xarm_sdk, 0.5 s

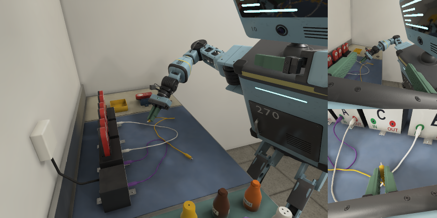R 407 -468 54, 72 19 -66, 27 -96 1, 11. L 407 109 437, -30 -95 -7, -95 30 -4, 110. Base. Camera 821 298 527, -49 -75 -44, -83 56 -5
right.set_servo_cartesian([407.1, -467.7, 53.8, 179.2, -48.6, 16.0])
right.set_gripper_position(81)
left.set_servo_cartesian([407.3, 108.9, 436.9, -150.3, -85.4, -137.3])
left.set_gripper_position(850)
base.move(0.0, 0.0, 0.0)

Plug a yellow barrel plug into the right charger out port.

right.set_servo_cartesian([444.7, -583.3, 50.1, 179.2, -49.1, -14.0])
right.set_gripper_position(0)
left.set_servo_cartesian([407.2, 108.7, 437.3, -150.3, -85.4, -137.3])
